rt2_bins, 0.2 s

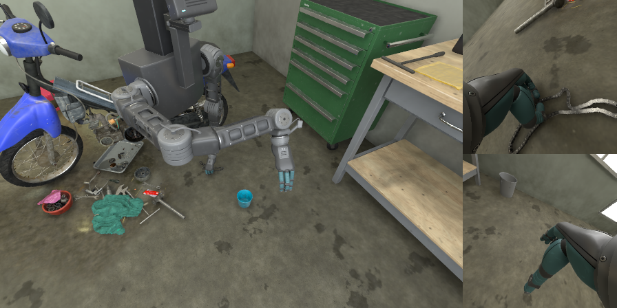R 634 -69 684, 0 10 -100, 67 -74 -7, 96, tips 15 -12 123, 21 106 124, 4 106 125, -13 107 122. L -8 203 -3, -4 14 -99, -32 94 14, 4, tips 17 -33 106, 18 -60 106, 7 -43 74, -10 -40 66. Base. Camera 791 -640 1370, -40 57 -72, 82 58 0

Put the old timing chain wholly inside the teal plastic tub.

0 128 128 128 128 128 128 0 128 128 128 128 128 128 128 128 128 128 128 128 128 128 130 125 128 128 242 128 128 128 128 128 128 128 128 128 128 128 128 128 128 128
